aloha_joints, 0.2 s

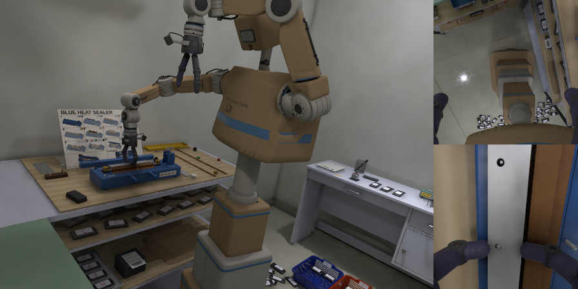R joints 72 53 -97 74 -68 -1 5, 377 -436 77, -4 6 -100, -27 96 7, 29, tips 0 -24 131, 0 22 130. L joints 159 -8 -129 80 -50 74 -89, 341 59 524, 0 0 -100, 0 -100 0, 126, tips 0 75 146, 0 -74 147. Torso joints 654. Base. Camera 720 943 600, -49 -83 -25, -87 47 15
[2.767, -0.138, -2.256, 1.401, -0.868, 1.300, -1.545, 1.00, 0.000, 0.075, 0.146, 0.000, -0.074, 0.147, 1.262, 0.930, -1.685, 1.297, -1.181, -0.014, 0.088, 0.23, 0.000, -0.024, 0.131, 0.000, 0.022, 0.130, 0.654, 0.000, 0.000, 0.000]

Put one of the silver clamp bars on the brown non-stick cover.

[2.766, -0.139, -2.257, 1.401, -0.868, 1.300, -1.545, 1.00, 0.000, 0.075, 0.146, 0.000, -0.074, 0.147, 1.263, 0.929, -1.686, 1.296, -1.182, -0.015, 0.088, 0.21, 0.000, -0.025, 0.131, 0.000, 0.022, 0.130, 0.654, 0.000, 0.000, 0.000]
